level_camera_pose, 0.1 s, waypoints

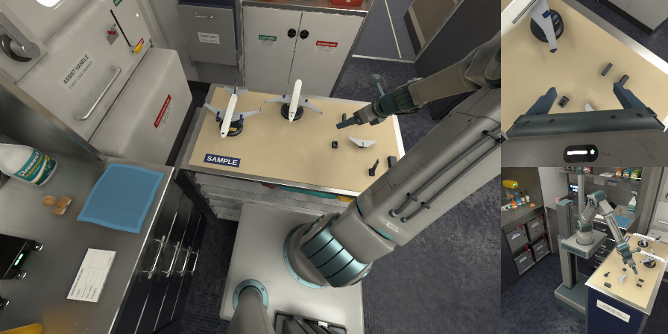R 380 589 508, -24 89 39, 85 0 53, 110. Base. Camera 689, 0 89 46, 100 0 0
R595647377476589539585500553110 B500500500

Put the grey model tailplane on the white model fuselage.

R602650372488586550597500524110
